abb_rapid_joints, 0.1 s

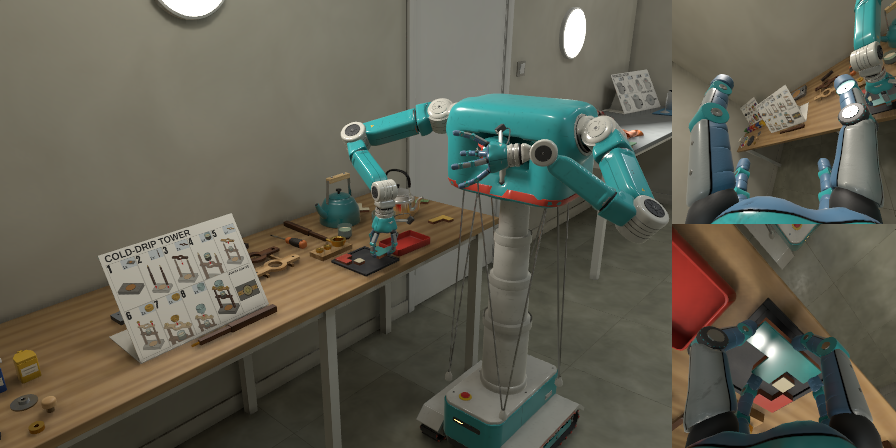R joints 51 64 -81 118 -117 69 -111, 341 -288 56, 0 -1 -100, 100 1 0, 83, tips 0 -45 123, 20 0 123, 0 51 123, -46 0 123. L joints 41 46 -24 132 -115 43 -79, 425 61 446, 43 -89 -14, -90 -43 -1, 126, tips 0 73 123, 73 0 123, 0 -73 123, -73 0 123. Torso joints 501. Base. Camera 1724 940 864, -64 -68 -36, -71 70 -4
T_ROB_R: MoveAbsJ [51.3,64.2,-81.4,117.8,-117.3,68.7,-111.2], vmax, fine, tool0;
T_ROB_R: g_MoveTo 82.6;
T_ROB_R: Set_thumb [0.0,-45.5,122.8];
T_ROB_R: Set_index [20.3,0.0,123.1];
T_ROB_R: Set_middle [0.0,50.5,123.0];
T_ROB_R: Set_ring [-45.9,0.0,122.8];
T_ROB_L: MoveAbsJ [40.5,46.3,-23.9,132.0,-114.6,43.0,-79.5], vmax, fine, tool0;
T_ROB_L: g_MoveTo 126.1;
T_ROB_L: Set_thumb [0.0,72.7,123.1];
T_ROB_L: Set_index [72.8,0.0,123.1];
T_ROB_L: Set_middle [0.0,-72.8,123.1];
T_ROB_L: Set_ring [-72.8,0.0,123.1];
Set_torso [501.3];
Set_base [0.0,0.0,0.0];

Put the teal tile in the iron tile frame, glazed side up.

T_ROB_R: MoveAbsJ [51.1,64.0,-81.6,117.5,-117.7,68.6,-111.4], vmax, fine, tool0;
T_ROB_R: g_MoveTo 67.8;
T_ROB_R: Set_thumb [0.0,-28.2,120.0];
T_ROB_R: Set_index [2.2,0.0,114.9];
T_ROB_R: Set_middle [2.0,25.6,120.0];
T_ROB_R: Set_ring [-20.6,0.0,117.8];
